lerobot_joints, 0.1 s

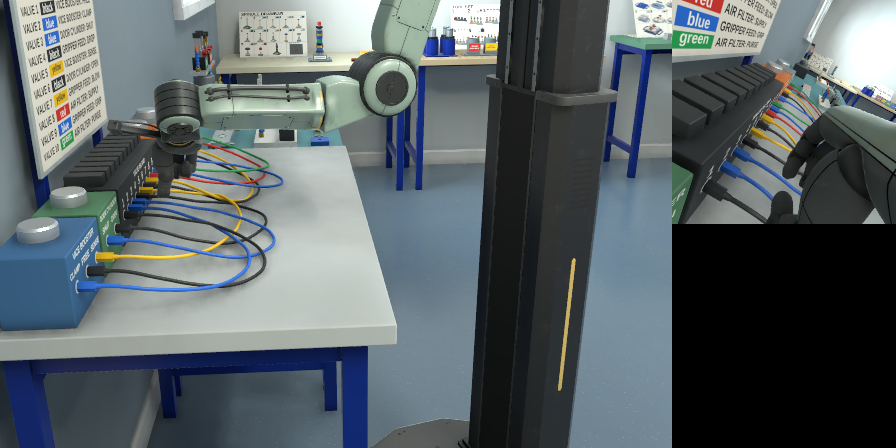R joints 1 13 81 -52 -94 103, 566 -190 953, 13 -28 -95, -26 -94 24, 7, tips 22 38 129, 24 75 130, 8 52 90, -14 48 80. Torso joints 828. Base. Camera 667 1139 1357, -29 -89 -35, -95 32 -1
{"j1.pos": 0.9, "j2.pos": 12.7, "j3.pos": 81.0, "j4.pos": -52.1, "j5.pos": -94.4, "j6.pos": 102.9, "grip.pos": 6, "thumb_x.pos": 22.0, "thumb_y.pos": 37.8, "thumb_z.pos": 128.9, "index_x.pos": 24.0, "index_y.pos": 75.0, "index_z.pos": 130.3, "middle_x.pos": 8.1, "middle_y.pos": 52.1, "middle_z.pos": 89.9, "ring_x.pos": -13.5, "ring_y.pos": 48.4, "ring_z.pos": 79.9, "t1.pos": 828.0, "forward.pos": 0.0, "left.pos": 0.0, "turn_left.pos": 0.0}

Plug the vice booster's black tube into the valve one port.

{"j1.pos": 1.2, "j2.pos": 7.4, "j3.pos": 92.8, "j4.pos": -52.8, "j5.pos": -98.4, "j6.pos": 97.5, "grip.pos": 14, "thumb_x.pos": 22.0, "thumb_y.pos": 31.3, "thumb_z.pos": 130.1, "index_x.pos": 23.2, "index_y.pos": 81.3, "index_z.pos": 130.3, "middle_x.pos": 8.1, "middle_y.pos": 52.1, "middle_z.pos": 90.1, "ring_x.pos": -13.6, "ring_y.pos": 48.7, "ring_z.pos": 79.4, "t1.pos": 828.0, "forward.pos": 0.0, "left.pos": 0.0, "turn_left.pos": 0.0}
